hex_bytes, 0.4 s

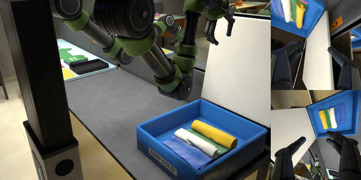R 338 237 987, 28 94 19, -87 33 -37, 55, tips 0 -36 146, 12 35 147, -12 36 147. L 316 415 1370, 52 75 -41, 54 8 84, 65, tips 0 42 145, 12 -40 147, -12 -40 147. Base. Camera 1644, -2 42 91, 100 4 0

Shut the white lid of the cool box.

6626E772A7F380C76E903800800800800800800800800800650A017267ED6C77637C1800800800800800800800800800800800800
